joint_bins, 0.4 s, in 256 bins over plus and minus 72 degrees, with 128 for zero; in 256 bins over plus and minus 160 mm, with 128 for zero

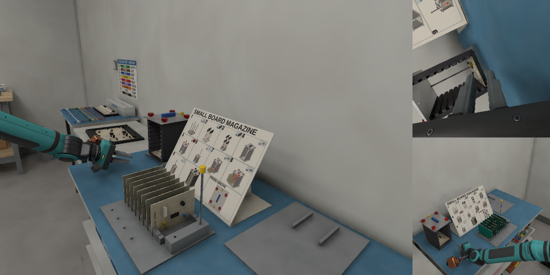R joints -8 -4 129 63 -25 -134, 740 4 51, 89 -26 -37, -31 23 -92, 18. Base. Camera 268 -824 463, 72 62 -32, 66 -75 4

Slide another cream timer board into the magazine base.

147 114 138 84 140 193 41 128 128 128
